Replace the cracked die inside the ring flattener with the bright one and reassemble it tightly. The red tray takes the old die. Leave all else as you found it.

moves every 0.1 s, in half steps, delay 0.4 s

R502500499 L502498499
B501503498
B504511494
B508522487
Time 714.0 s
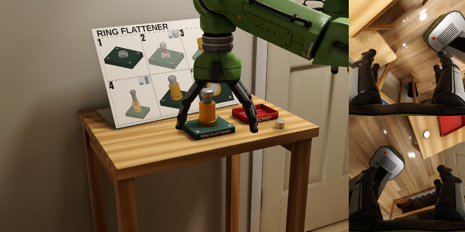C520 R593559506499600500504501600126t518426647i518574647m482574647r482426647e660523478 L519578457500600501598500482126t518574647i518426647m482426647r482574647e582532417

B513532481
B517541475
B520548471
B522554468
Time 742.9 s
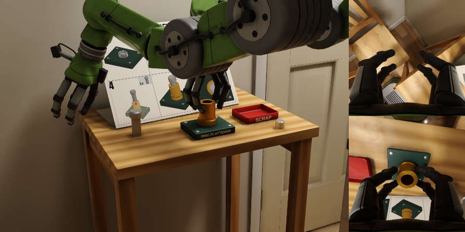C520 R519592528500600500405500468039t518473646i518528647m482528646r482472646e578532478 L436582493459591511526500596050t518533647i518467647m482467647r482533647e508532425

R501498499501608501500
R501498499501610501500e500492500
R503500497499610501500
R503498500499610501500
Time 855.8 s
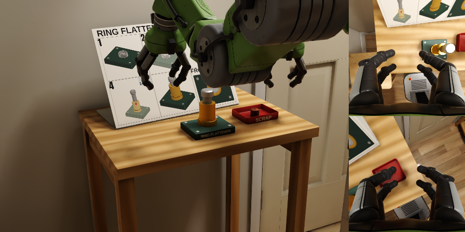C520 R573582550502592540600501495044t518470646i518530646m482530646r482470647e608527457 L489567507487592538595500532051t518533646i518467647m482467647r482533647e521534414

hold
hold
hold
hold
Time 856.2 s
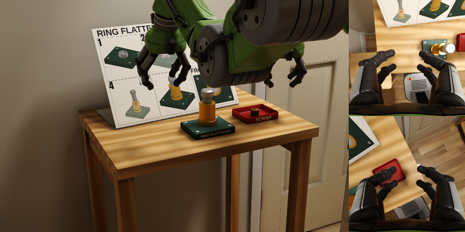C520 R573582550502592540600501495044t518470646i518530646m482530646r482470647e608527457 L489567507487592538595500532051t518533646i518467647m482467647r482533647e521534414

done
